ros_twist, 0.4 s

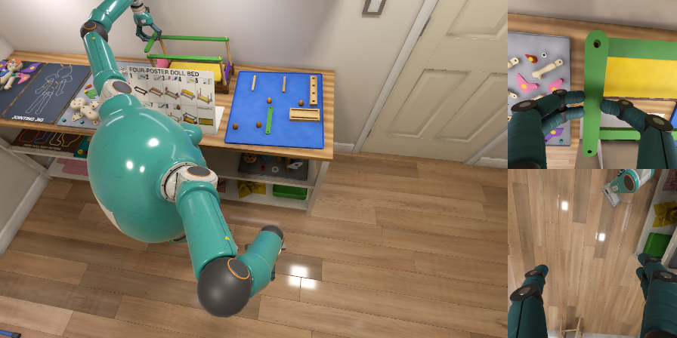R 112 -456 64, 1 1 -100, 64 77 1, 126, tips 0 -75 146, 12 74 147, -12 74 147. L 377 703 240, 2 -2 -100, 65 -76 3, 18, tips 0 18 129, 12 -17 130, -12 -17 130. Base. Camera -30 -603 1024, 30 41 -86, 75 -66 -5

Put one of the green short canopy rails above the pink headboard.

right_twist: {linear: {x: 0.000, y: 0.000, z: 0.000}, angular: {x: 0.00, y: 0.00, z: 0.00}}
right_gripper: {position: 0.126}
right_thumb: {thumb_x: 0.000, thumb_y: 0.000, thumb_z: 0.000}
right_index: {index_x: 0.000, index_y: 0.000, index_z: 0.000}
right_middle: {middle_x: 0.000, middle_y: 0.000, middle_z: 0.000}
left_twist: {linear: {x: 0.002, y: 0.000, z: -0.017}, angular: {x: 0.00, y: 0.00, z: 0.00}}
left_gripper: {position: 0.004}
left_thumb: {thumb_x: 0.000, thumb_y: 0.000, thumb_z: 0.000}
left_index: {index_x: 0.000, index_y: 0.000, index_z: 0.000}
left_middle: {middle_x: 0.000, middle_y: 0.000, middle_z: 0.000}
cmd_vel: {linear: {x: 0.000, y: 0.000}, angular: {z: 0.000}}
